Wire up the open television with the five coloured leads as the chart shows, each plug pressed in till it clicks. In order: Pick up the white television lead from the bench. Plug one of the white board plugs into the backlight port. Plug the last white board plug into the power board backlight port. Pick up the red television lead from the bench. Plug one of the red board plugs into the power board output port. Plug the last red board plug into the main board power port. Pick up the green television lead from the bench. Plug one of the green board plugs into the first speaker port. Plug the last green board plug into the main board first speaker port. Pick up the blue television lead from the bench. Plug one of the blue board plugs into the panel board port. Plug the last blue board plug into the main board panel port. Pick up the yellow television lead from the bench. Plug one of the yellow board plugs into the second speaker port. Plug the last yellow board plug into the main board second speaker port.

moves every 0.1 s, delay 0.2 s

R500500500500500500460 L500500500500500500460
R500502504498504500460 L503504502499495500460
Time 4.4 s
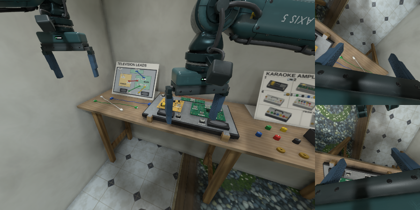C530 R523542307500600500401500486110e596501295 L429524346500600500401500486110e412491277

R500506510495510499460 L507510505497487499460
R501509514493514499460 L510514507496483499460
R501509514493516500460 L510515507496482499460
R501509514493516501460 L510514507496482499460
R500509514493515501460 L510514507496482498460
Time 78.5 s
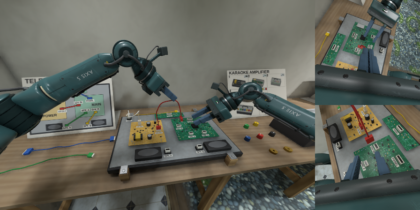C530 R541571344424565510513500599036e624555280 L516544342568571519527500404001e417534300

R493500502500516500500
R492500501501518500500
R492500501501518500500
R492500501500518500500
R492500501500518500500
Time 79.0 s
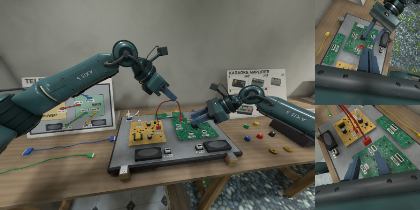C530 R538571344428565524531500595036e626554277 L516544342568571519527500404001e417534300

R491500501500518500500
R491500501500518500500
R491501503501518499500
R491502505503518498500
R490501507505517496500
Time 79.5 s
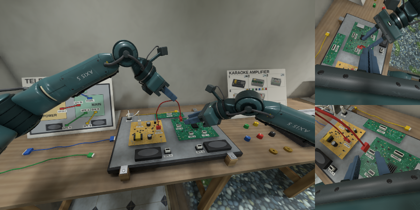C530 R533571345440564548562499578036e626553277 L516544342568571519527500404001e417534300

R490501508506517495500
R490501509506517495500
R491501509506515496500
R494500506504509497500
R498500502502503499500e495499506
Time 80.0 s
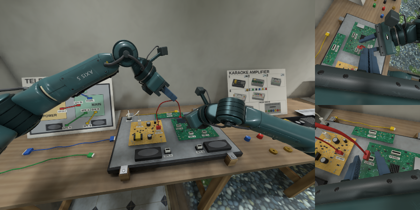C530 R528572349464562570584489553036e617559290 L516544342568571519527500404001e417534300

hold
R501500500500500500500
hold
R500500501
R500500502500500500464
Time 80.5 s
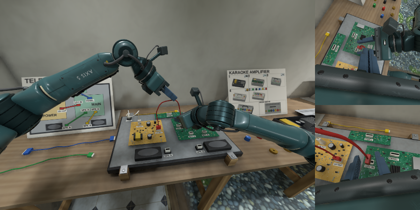C530 R527571350472560575588485546036e613559294 L516543342568571519527500404001e417534300

R500500502
hold
hold
hold
hold
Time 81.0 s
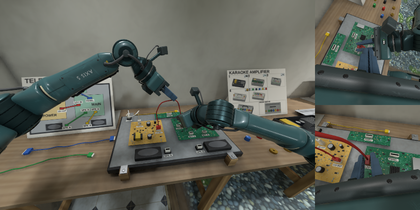C530 R527571351472560575588485546011e613559294 L516543342568571519527500404001e417534300

R500500500500499500500 L500501499
R500502499499492500500 L501507496
R500503498498486500500 L502515493
R501503497497483501500 L502518492e493506498
R501503497497483501500 L502516492
